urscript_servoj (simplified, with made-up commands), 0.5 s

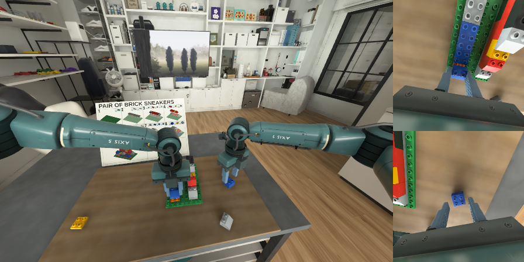R joints 93 47 -97 106 -90 84 33, 446 -196 56, 0 0 -100, 44 -90 0, 44. L joints 106 15 -113 100 -77 70 78, 413 17 55, 0 0 -100, -3 -100 0, 31. Torso joints 310. Base. Camera 119 -14 463, 85 -13 -50, -15 -99 0
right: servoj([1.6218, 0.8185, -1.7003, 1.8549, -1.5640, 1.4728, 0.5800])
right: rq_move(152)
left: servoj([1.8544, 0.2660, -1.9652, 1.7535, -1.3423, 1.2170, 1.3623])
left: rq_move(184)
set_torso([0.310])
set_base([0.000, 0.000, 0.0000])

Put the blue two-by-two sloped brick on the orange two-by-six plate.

left: servoj([1.8319, 0.2620, -1.9798, 1.7416, -1.3635, 1.1989, 1.3631])
left: rq_move(255)
set_base([0.000, 0.000, -0.0004])
